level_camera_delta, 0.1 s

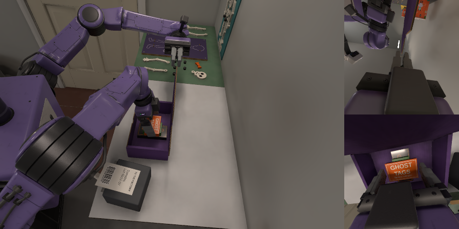R -26 596 446, 26 97 -1, -6 0 -100, 94. L 47 412 578, -6 0 -100, 100 -2 -6, 10. Base. Camera 669, 6 77 63, 100 -8 0

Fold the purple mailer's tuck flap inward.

R497464474504485496500 L500500500500500500500 B500500500
